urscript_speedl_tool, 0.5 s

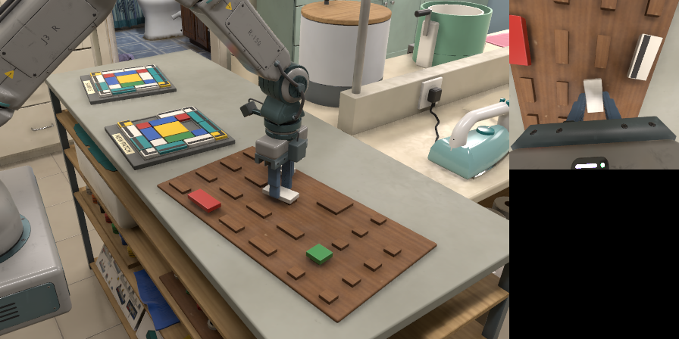R 51 527 829, 0 100 0, 61 0 79, 31. Base. Camera 561, 0 51 86, 100 0 0

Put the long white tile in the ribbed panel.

speedl(in_tool([0.064, 0.022, -0.057, 0.02, 0.01, 0.07]), a=5)
rq_move(254)
set_base([0.000, 0.000, 0.000])
